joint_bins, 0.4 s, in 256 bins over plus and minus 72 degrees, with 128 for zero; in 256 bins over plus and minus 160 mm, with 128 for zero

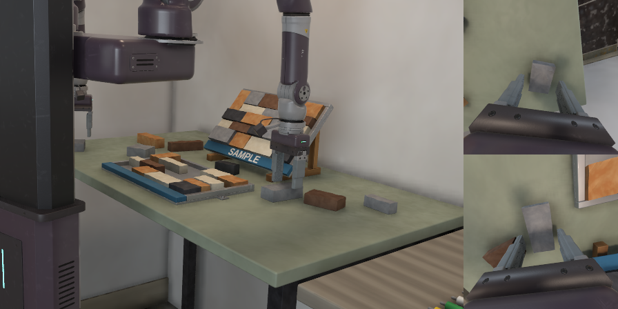R joints 15 72 5 99 -1 3 5, 413 -280 45, 0 0 -100, 32 95 0, 65. L joints 42 65 29 62 0 25 3, 390 489 57, 0 0 -100, -72 70 0, 65. Torso joints 905. Base. Camera -817 -956 413, 80 55 -22, 58 -82 5

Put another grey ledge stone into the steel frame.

128 130 128 126 128 128 128 177 128 128 128 128 128 128 128 177 128 128 128 128
